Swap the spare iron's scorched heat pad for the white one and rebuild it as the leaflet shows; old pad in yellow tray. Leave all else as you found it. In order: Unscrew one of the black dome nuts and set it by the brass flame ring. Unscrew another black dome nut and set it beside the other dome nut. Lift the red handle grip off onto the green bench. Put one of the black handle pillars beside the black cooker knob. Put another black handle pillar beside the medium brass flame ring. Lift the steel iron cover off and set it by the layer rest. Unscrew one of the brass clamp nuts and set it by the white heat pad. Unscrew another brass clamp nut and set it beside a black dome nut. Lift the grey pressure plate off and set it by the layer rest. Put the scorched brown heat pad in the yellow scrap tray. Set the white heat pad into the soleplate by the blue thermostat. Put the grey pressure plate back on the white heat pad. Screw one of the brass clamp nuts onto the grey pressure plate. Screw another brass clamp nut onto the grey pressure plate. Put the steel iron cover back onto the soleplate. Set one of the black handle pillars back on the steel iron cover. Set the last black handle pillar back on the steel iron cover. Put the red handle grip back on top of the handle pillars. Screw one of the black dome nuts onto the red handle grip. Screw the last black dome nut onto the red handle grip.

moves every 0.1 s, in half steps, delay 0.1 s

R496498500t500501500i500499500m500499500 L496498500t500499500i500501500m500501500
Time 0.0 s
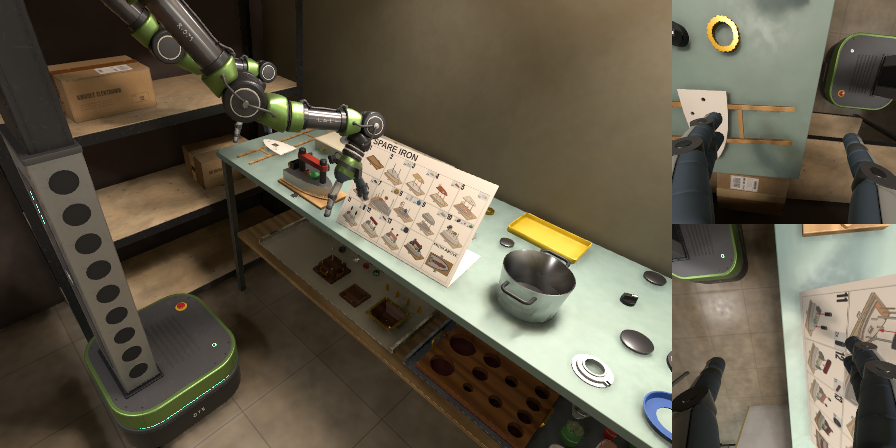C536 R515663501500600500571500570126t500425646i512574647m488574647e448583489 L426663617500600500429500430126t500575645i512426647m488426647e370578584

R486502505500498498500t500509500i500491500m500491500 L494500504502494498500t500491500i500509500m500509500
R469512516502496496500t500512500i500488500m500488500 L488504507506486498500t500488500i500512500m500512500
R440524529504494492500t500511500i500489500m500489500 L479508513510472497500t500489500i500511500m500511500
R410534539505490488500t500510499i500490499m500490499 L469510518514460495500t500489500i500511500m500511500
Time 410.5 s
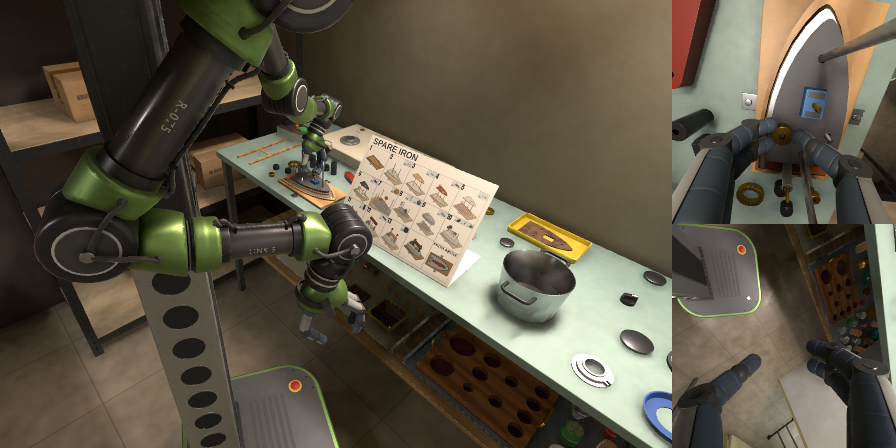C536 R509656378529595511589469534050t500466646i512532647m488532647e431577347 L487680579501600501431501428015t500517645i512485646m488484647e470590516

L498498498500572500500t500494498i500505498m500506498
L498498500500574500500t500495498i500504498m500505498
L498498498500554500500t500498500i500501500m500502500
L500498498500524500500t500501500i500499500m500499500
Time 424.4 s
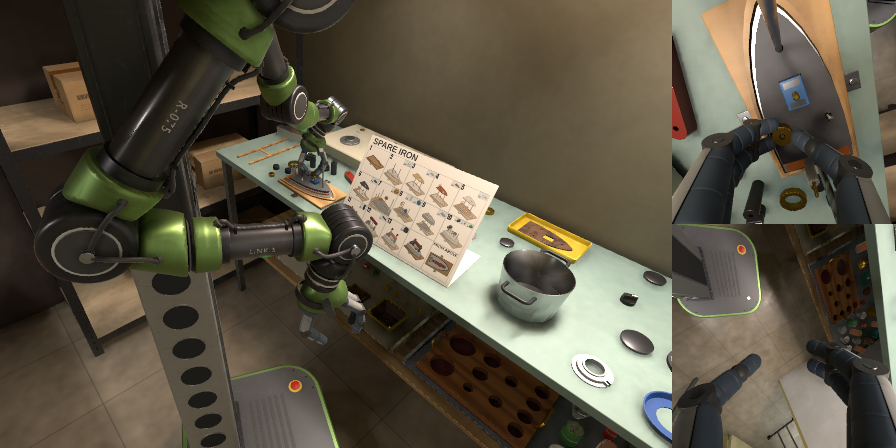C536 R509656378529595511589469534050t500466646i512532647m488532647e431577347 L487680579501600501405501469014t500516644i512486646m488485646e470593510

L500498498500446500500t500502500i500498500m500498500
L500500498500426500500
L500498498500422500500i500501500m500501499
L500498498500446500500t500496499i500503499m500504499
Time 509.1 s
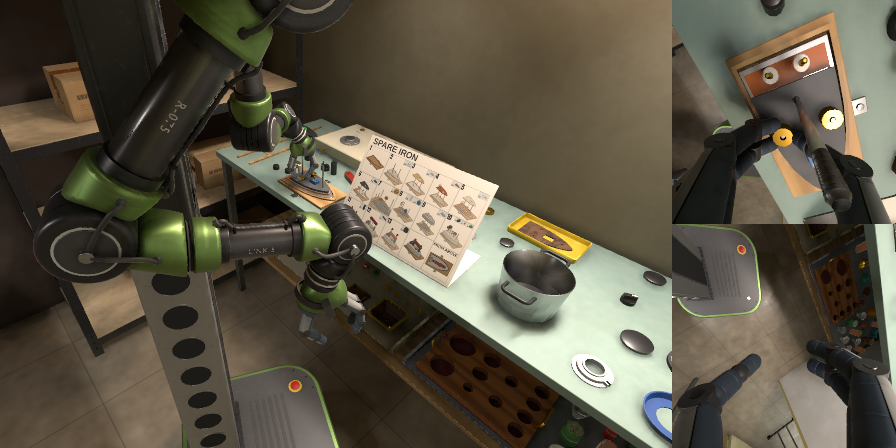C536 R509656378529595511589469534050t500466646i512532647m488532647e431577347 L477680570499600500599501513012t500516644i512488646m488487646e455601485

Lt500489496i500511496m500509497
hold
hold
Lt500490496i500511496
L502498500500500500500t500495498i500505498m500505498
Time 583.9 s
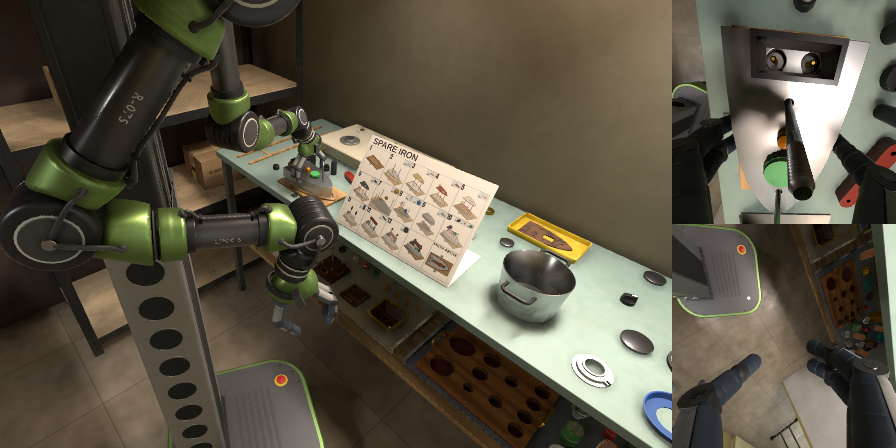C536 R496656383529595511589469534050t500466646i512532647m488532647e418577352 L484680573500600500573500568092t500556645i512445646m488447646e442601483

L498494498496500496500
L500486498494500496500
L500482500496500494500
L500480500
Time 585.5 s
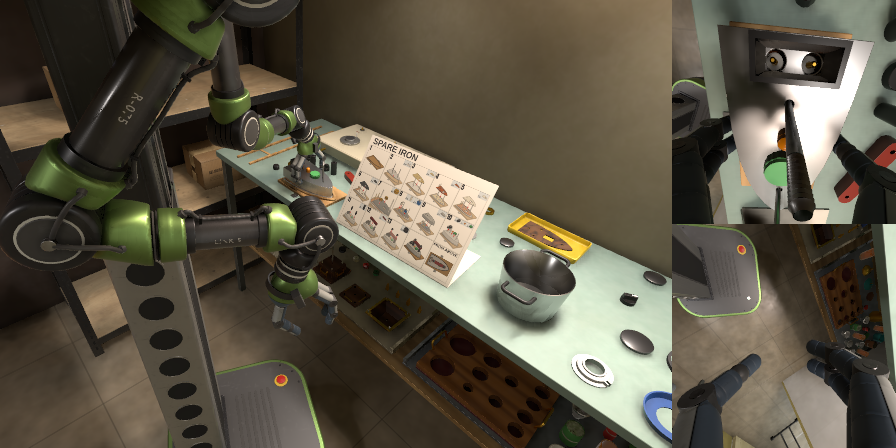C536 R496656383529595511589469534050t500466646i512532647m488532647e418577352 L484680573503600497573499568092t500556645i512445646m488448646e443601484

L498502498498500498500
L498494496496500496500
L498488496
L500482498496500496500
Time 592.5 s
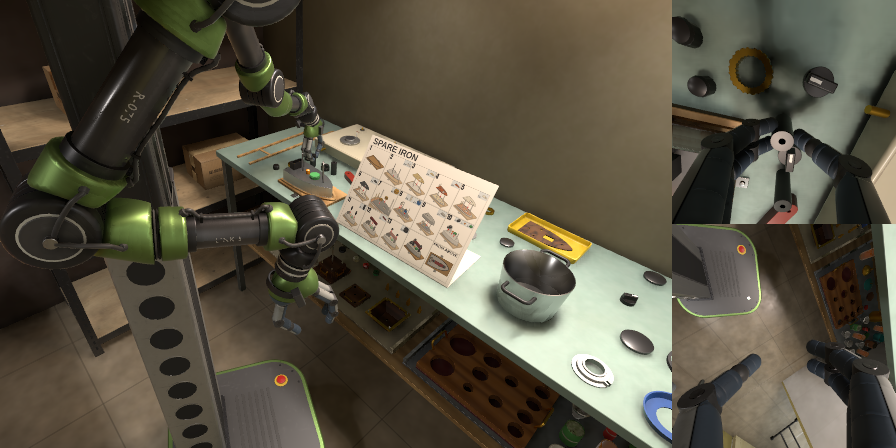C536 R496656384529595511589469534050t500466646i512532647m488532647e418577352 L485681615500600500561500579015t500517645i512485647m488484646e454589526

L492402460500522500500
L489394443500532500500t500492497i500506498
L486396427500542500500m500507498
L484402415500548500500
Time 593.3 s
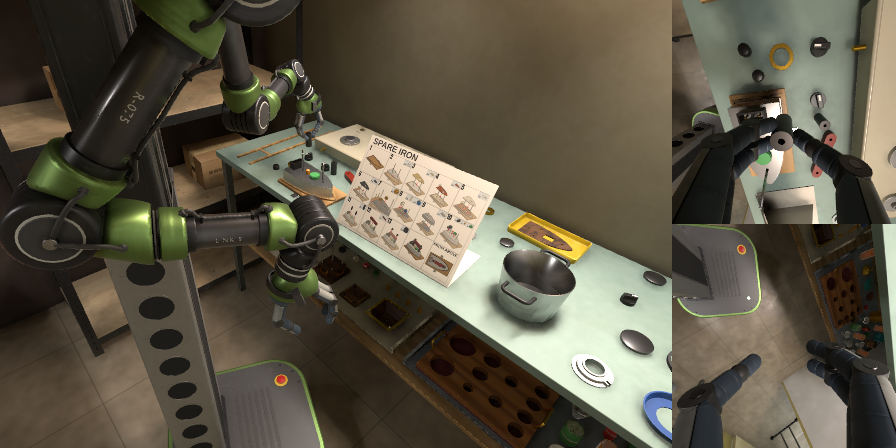C536 R496656384529595511589469534050t500466646i512532647m488532647e418577352 L481649592500600501590500543015t500516645i512485647m488484647e446599499

L484458413498552500500
L489478435498538500500
L494494462498524500500
L497502480498512500500
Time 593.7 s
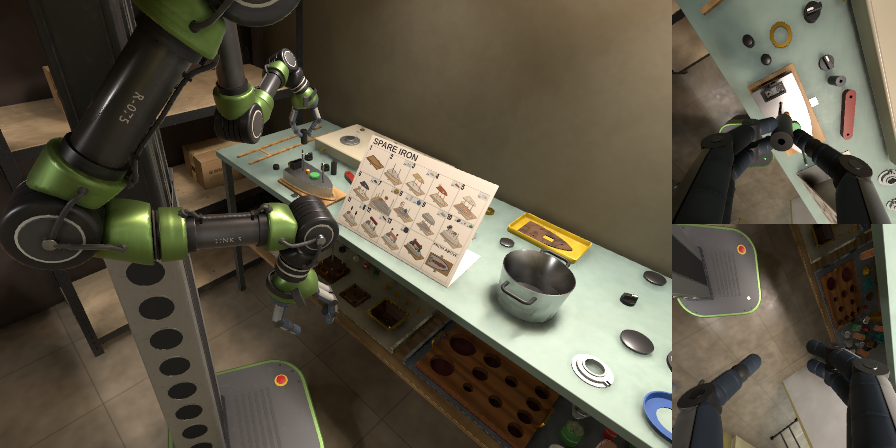C536 R496656383529595511589469534050t500466646i512532647m488532647e418577352 L478642578500600501599500516015t500516645i512485647m488484647e444601491

hold
hold
hold
hold
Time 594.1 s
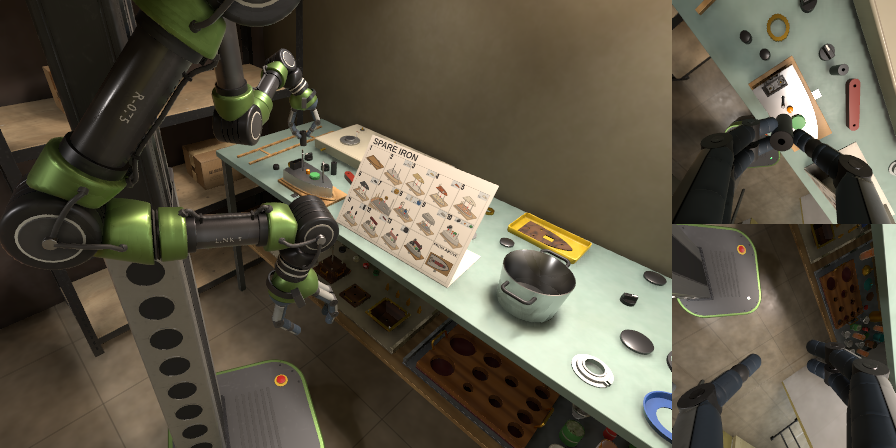C536 R496656384529595511589469534050t500466646i512532647m488532647e418577352 L478642577500600500599500513015t500516645i512485647m488484647e444601491

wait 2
L497510510498500502500
L497520518498500504500
L497524522498500506500
L497520516
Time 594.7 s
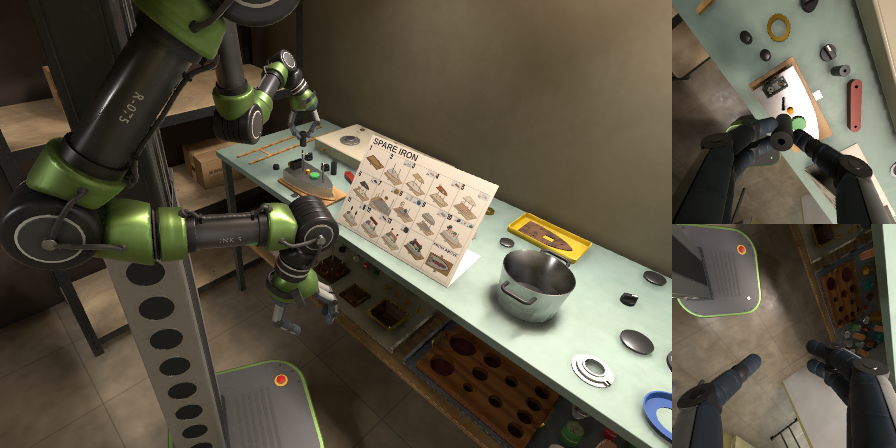C536 R496656383529595511589469534050t500466646i512532647m488532647e418577352 L478644579499600499599501513015t500516645i512485647m488484647e444600494

L499514510
L500510502500500502500
L500508498
L500506498
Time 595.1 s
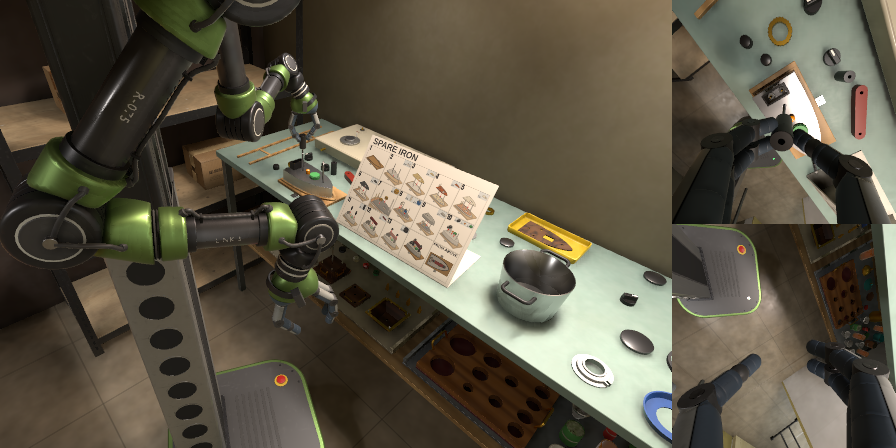C536 R496656384529595511589469534050t500466646i512532647m488532647e418577352 L478647581497600498599503513015t500516645i512485647m488484647e445600495

L500508498
L500508498
hold
hold
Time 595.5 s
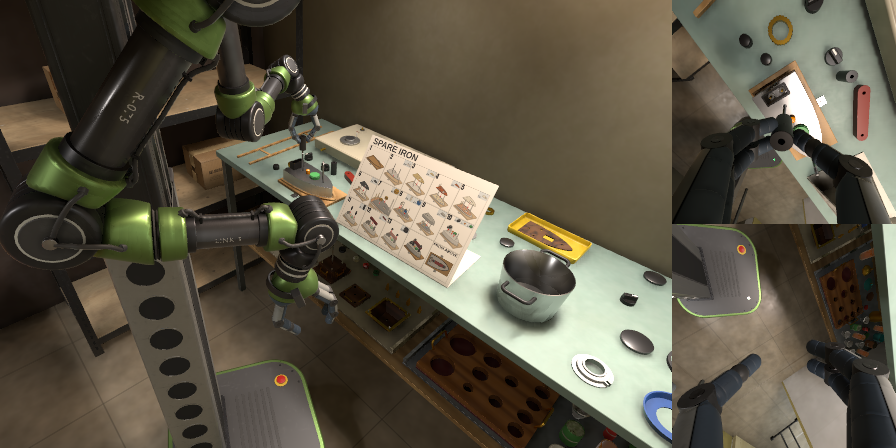C536 R496656383529595511589469534050t500466646i512532647m488532647e418577352 L478649580496600498599504513015t500516645i512485647m488484647e445600495

hold
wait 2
L498512500
L498528500
L500542498
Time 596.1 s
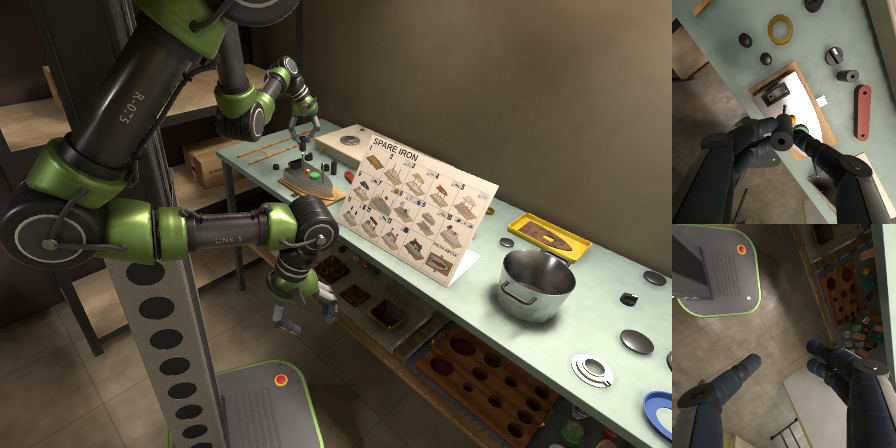C536 R496656383529595511589469534050t500466646i512532647m488532647e418577352 L477650580497600498599504513015t500516645i512485647m488484647e444600495

L500546498
L500550498
L500550498
L500550498
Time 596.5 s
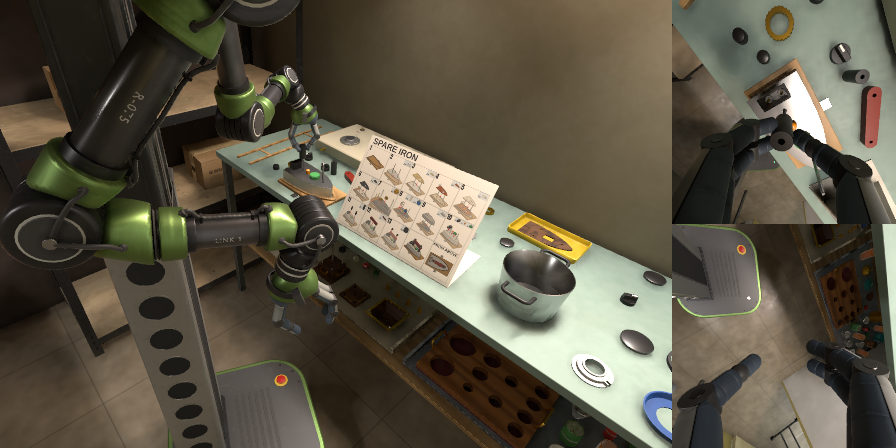C536 R496656384529595511589469534050t500466646i512532647m488532647e418577352 L477658580496600498599504513015t500516645i512485647m488484647e444600495

L500546500
L500536500
L500526498
L500520498
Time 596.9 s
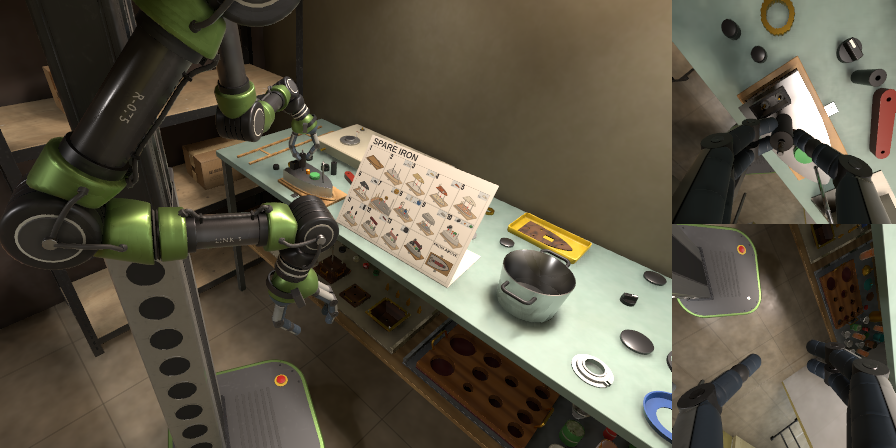C536 R496656384529595511589469534050t500466646i512532647m488532647e418577352 L477666580496600498599504513015t500516645i512485647m488484647e445600495

L500516498
hold
hold
hold
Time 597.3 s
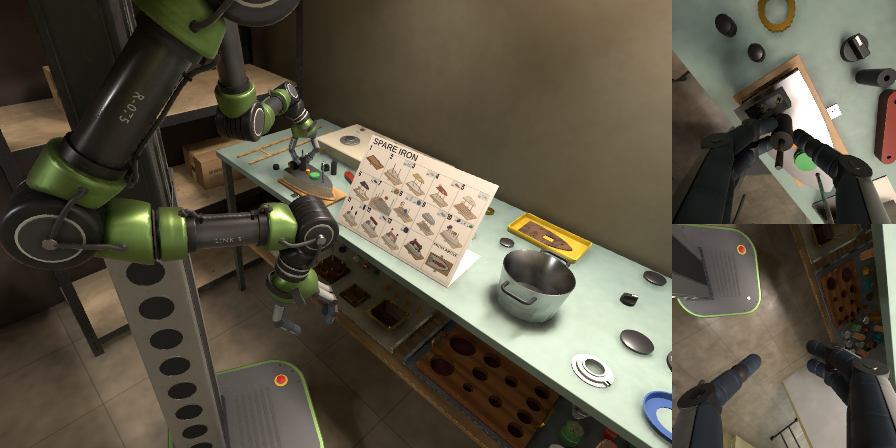C536 R496656384529595511589469534050t500466646i512532647m488532647e418577352 L478669580497600498599504513015t500516645i512485647m488484647e445600495

L498500498t500493498i500507497
hold
hold
hold
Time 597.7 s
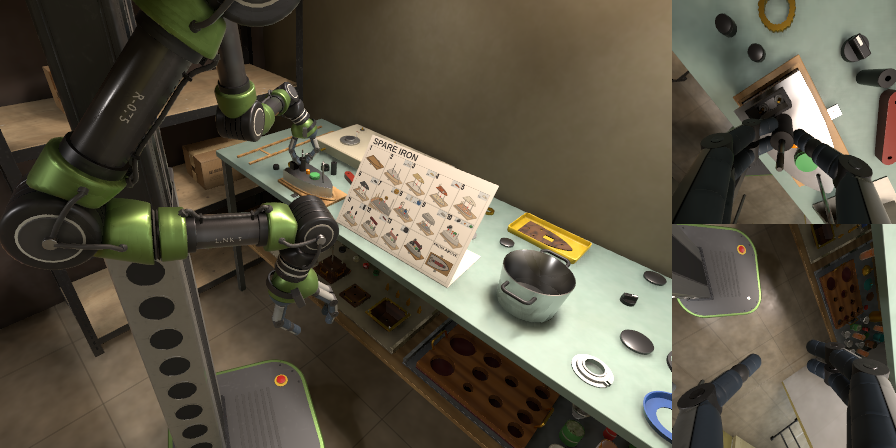C536 R496656383529595511589469534050t500466646i512532647m488532647e418577352 L477669580497600498599504513015t500517645i512485646m488484647e445600495

Lt500495498i500504498m500505498
Lt500498500i500501500m500502500
Lt500501500i500499500m500499500
L500496500t500502500i500498500m500498500
L500484498t500503500i500497500m500497500
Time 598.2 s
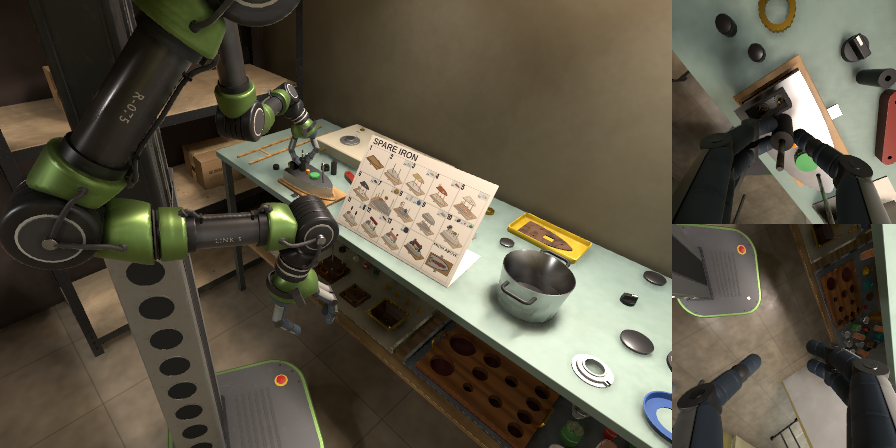C536 R496656383529595511589469534050t500466646i512532647m488532647e418577352 L477669580497600498599504513017t500518645i512484646m488483647e445600495

L500464500t500504500i500496500m500496500
L500438498t500507500i500492500m500492500
L502418500
L510416505500496500500m500495500
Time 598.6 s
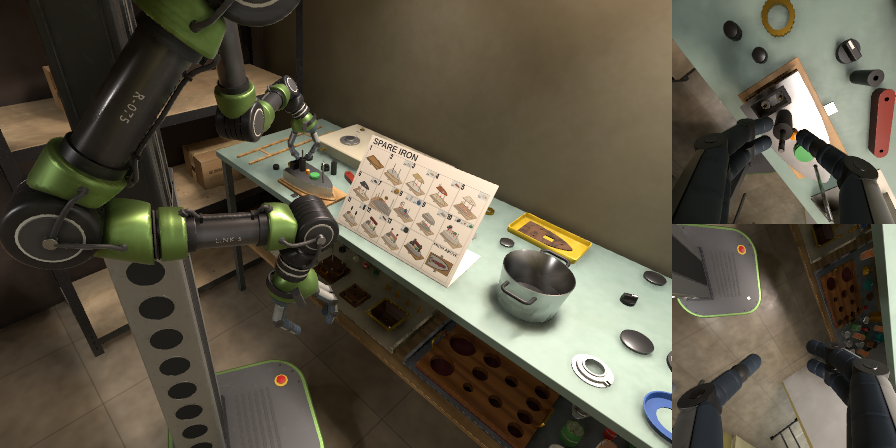C536 R496656384529595511589469534050t500466646i512532647m488532647e418577352 L477660580497600499599504513030t500524645i512477646m488477647e444600494

L519426513500490498500m500498500
L539454528500482498500
L558482543500474498500
L575514556502466498500
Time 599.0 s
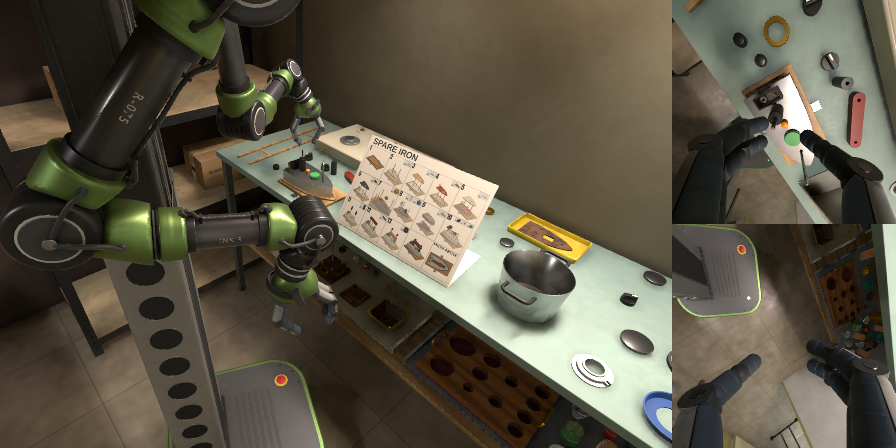C536 R496656383529595511589469534050t500466646i512532647m488532647e418577352 L483651585497600498598503522034t500526645i512475646m488475647e446599498

L583536562502462498500
L583556562504462498500
L579566558504464496500
L570572550504468496500
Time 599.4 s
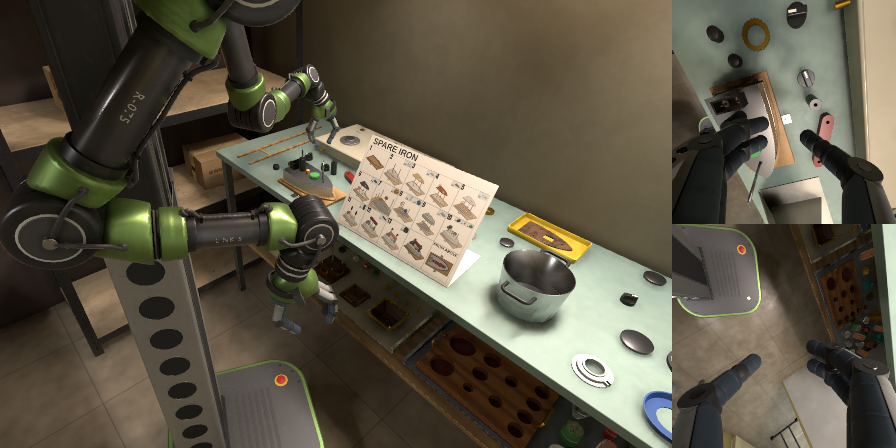C536 R496656384529595511589469534050t500466646i512532647m488532647e418577352 L497659596499600499590502543034t500526645i512475646m488475647e452596508

L558572541502472496500
L539562528502480498500
L521546515
L508526504
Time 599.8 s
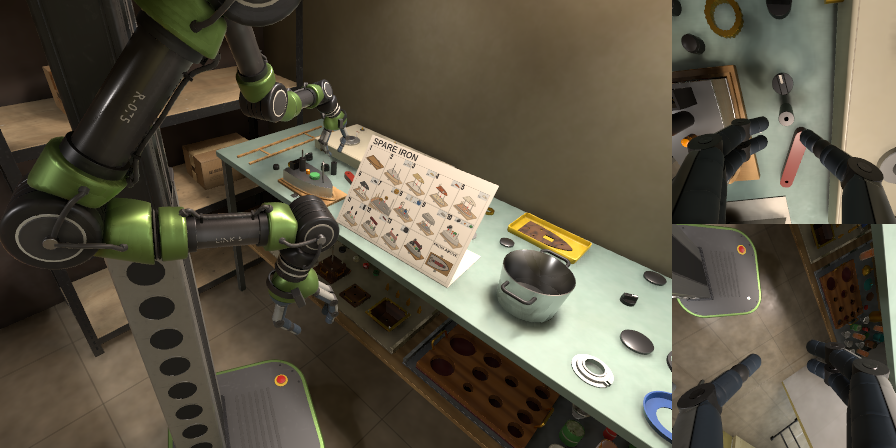C536 R496656384529595511589469534050t500466646i512532647m488532647e418577352 L505669602500600499584501554034t500526645i512475646m488475647e456593515

hold
hold
hold
hold
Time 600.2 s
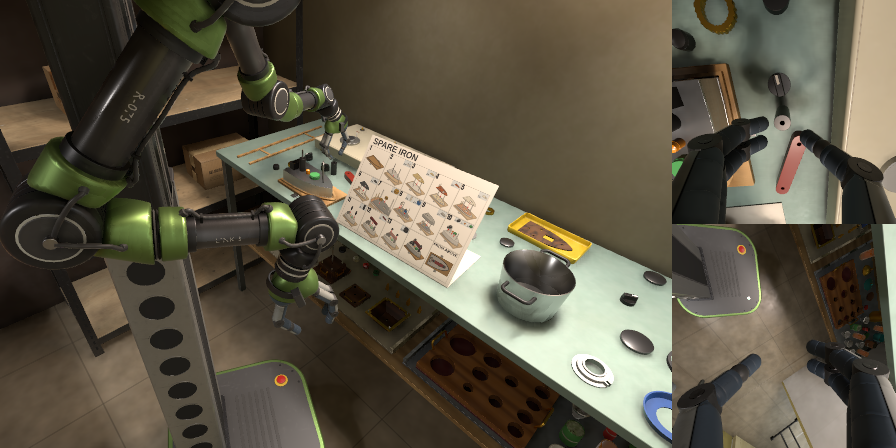C536 R496656384529595511589469534050t500466646i512532647m488532647e418577352 L506672602500600500584500555034t500526645i512475646m488475647e457593516

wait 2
L500512498
L500528498
L500542498
L500548498t500496500i500504500m500505499
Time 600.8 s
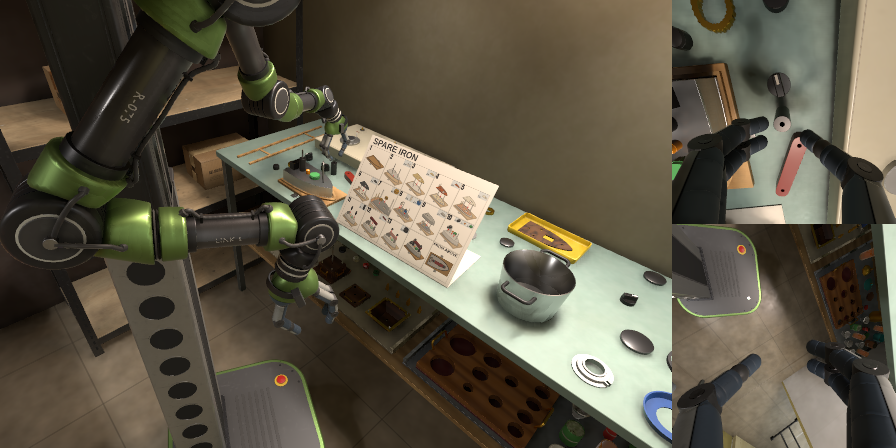C536 R496656384529595511589469534050t500466646i512532647m488532647e418577352 L506675602500600500584500555034t500526645i512475646m488475647e458592518

L500544498
L500534498t500496500i500504500m500505500
L500518498502498500500t500496500i500504500m500504500
Lt500496500i500504500m500504500
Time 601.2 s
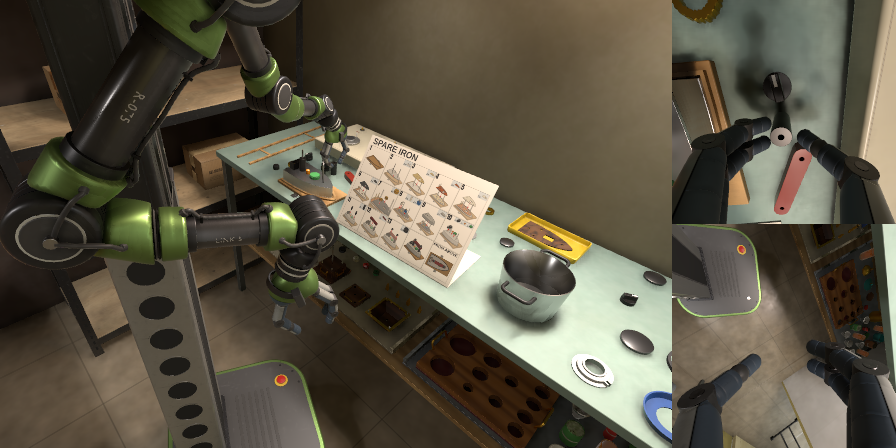C536 R496656384529595511589469534050t500466646i512532647m488532647e418577352 L506682602500600500584500555026t500522645i512479646m488479646e460590521

Lt500496500i500504500m500505500
L500498498500500500500t500496500i500504500m500504500
Lt500496500i500504500m500504500
Lt500496500i500504500m500505500
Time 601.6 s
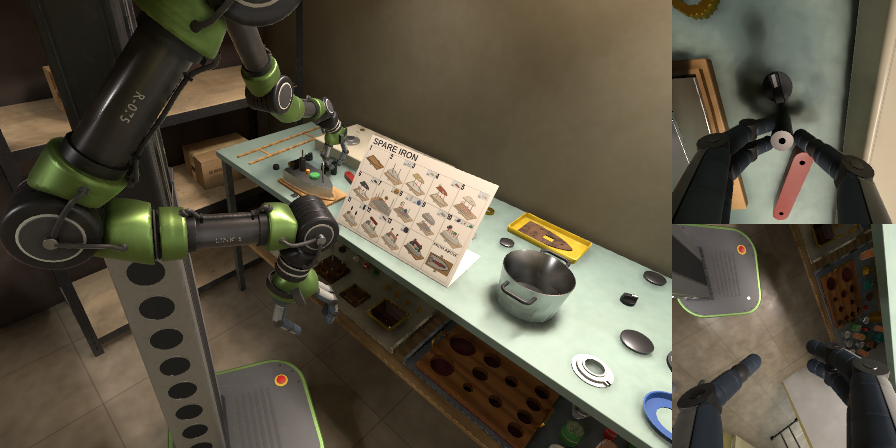C536 R496656384529595511589469534050t500466646i512532647m488532647e418577352 L506683602500600500583500556018t500518645i512483646m488484646e460590521

Lt500499500i500501500m500501500
Lt500497499i500502499m500502499
Lt500494497i500504498m500504498
Lt500492496i500506497m500506497
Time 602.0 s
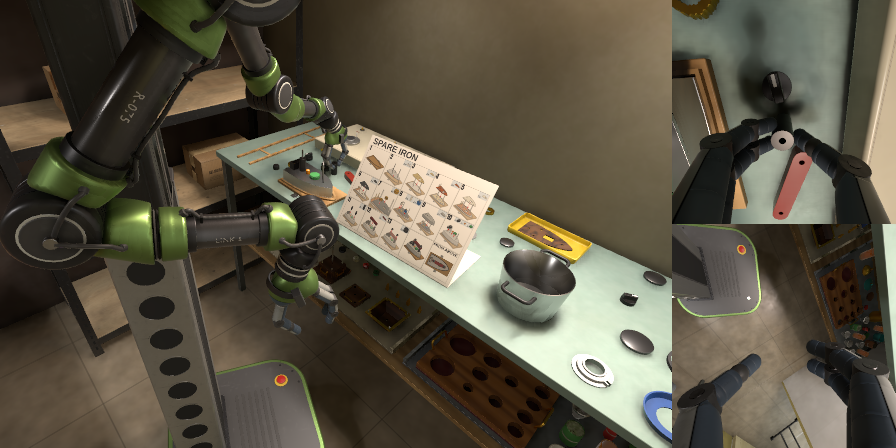C536 R496656384529595511589469534050t500466646i512532647m488532647e418577352 L506683602500600500583500556015t500517645i512484646m488485647e460590521

Li500506498
L498496498t500493498m500507498
L498486496
L498470494500502500500
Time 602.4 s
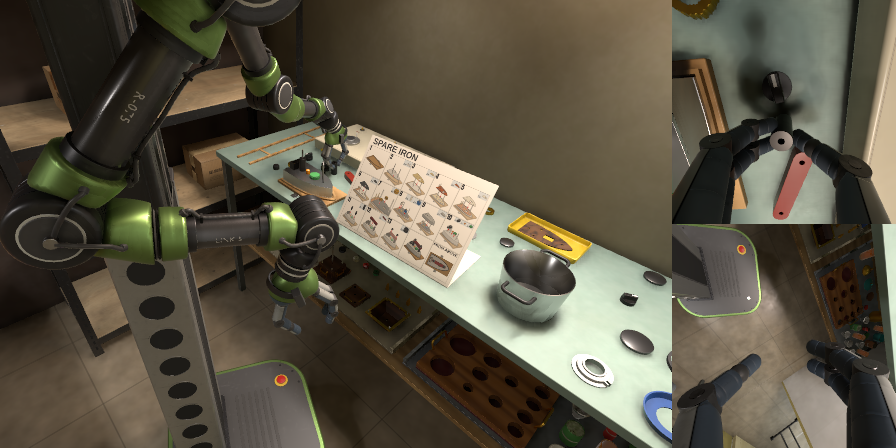C536 R496656384529595511589469534050t500466646i512532647m488532647e418577352 L506682602500600500583500556014t500516645i512485646m488485646e459590520

L497448482500508500500
L494430468500514500500
L489416449500522500500
L483408433500530500500
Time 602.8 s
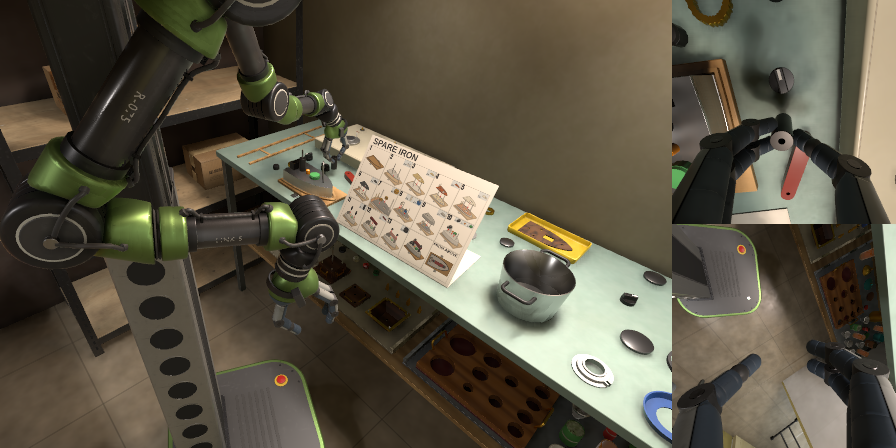C536 R496656384529595511589469534050t500466646i512532647m488532647e418577352 L506672597500600500587500549014t500516645i512485646m488485646e456595512

L482408421500536500500
L480414413498540500500
L481420407498542500500
L479426405498544500500
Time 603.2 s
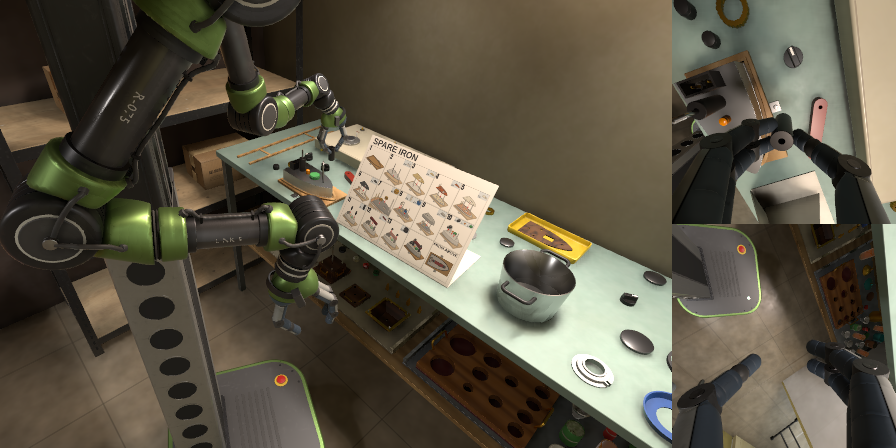C536 R496656383529595511589469534050t500466646i512532647m488532647e418577352 L502657583500600501596500529014t500516645i512485646m488485646e450599499

L479430401498546500500
L479434401498546500500
L479444403498546500500
L481454411498542500500
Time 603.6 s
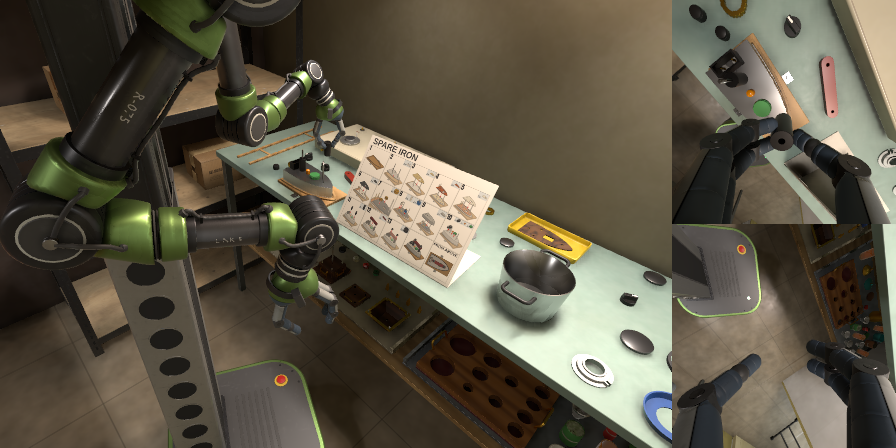C536 R496656383529595511589469534050t500466646i512532647m488532647e418577352 L499645566500600501600500502014t500516645i512485646m488485646e445601488

L486474431498532500500
L490488453498522500500
L495498476
hold
